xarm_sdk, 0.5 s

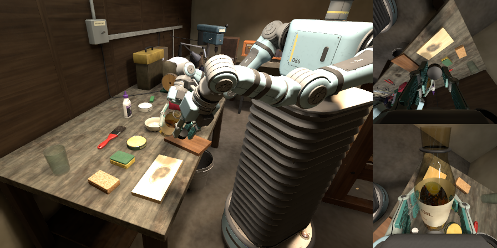R 542 -180 222, 45 39 -80, 87 -37 32, 62. L 577 3 304, 11 -50 -86, 99 5 10, 32. Camera 801 452 614, -40 -77 -49, -90 44 3
right.set_servo_cartesian([541.7, -180.2, 221.9, 158.3, -30.6, 78.8])
right.set_gripper_position(441)
left.set_servo_cartesian([576.5, 2.9, 303.9, 173.4, 29.9, 89.4])
left.set_gripper_position(224)

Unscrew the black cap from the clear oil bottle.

right.set_servo_cartesian([532.1, -292.8, 252.9, 150.7, -25.1, 76.8])
right.set_gripper_position(372)
left.set_servo_cartesian([602.9, 11.1, 290.0, 156.4, 14.6, 60.5])
left.set_gripper_position(2)
